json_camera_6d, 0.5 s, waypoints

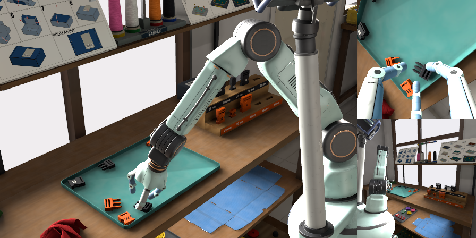R -112 233 1369, -34 70 63, 75 60 -26, 47, tips 0 -31 147, 27 16 147, -28 16 146. Base. Camera 879, -1 -89 -46
{"arm": {"position": [-0.112, 0.233, 1.369], "rotation": [0.561, -0.387, 0.732, 0.755, 0.602, -0.261], "gripper": 0.047, "thumb": [0.000, -0.031, 0.147], "index": [0.027, 0.016, 0.147], "middle": [-0.028, 0.016, 0.146]}, "base": [0.000, 0.000, 0.000]}

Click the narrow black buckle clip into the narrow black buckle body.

{"arm": {"position": [-0.112, 0.244, 1.377], "rotation": [0.523, -0.399, 0.753, 0.736, 0.657, -0.164], "gripper": 0.047, "thumb": [0.000, -0.031, 0.147], "index": [0.027, 0.016, 0.147], "middle": [-0.028, 0.016, 0.146]}, "base": [0.000, 0.000, 0.000]}
